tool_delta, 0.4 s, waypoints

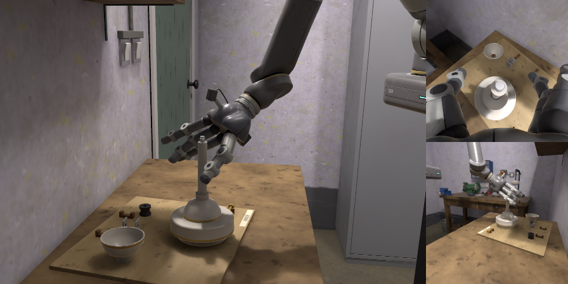R -46 287 943, -67 64 -37, -49 0 87, 137, tips 0 -79 177, 30 125 157, 0 81 178, -30 122 159. Camera 482, 0 24 97, 100 -1 0

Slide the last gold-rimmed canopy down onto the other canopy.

R570513537531498476506t500495499i500500500m500501500r500504496
